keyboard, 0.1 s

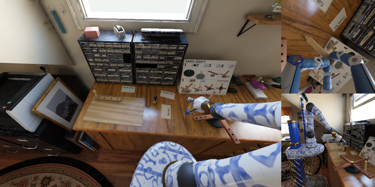R 346 592 412, 2 72 70, 4 -70 71, 7, tips 0 -5 131, 14 6 146, -14 5 146. Base. Camera 785, 0 78 63, 100 0 0

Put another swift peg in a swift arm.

> d19 f2 s13 e2 x7
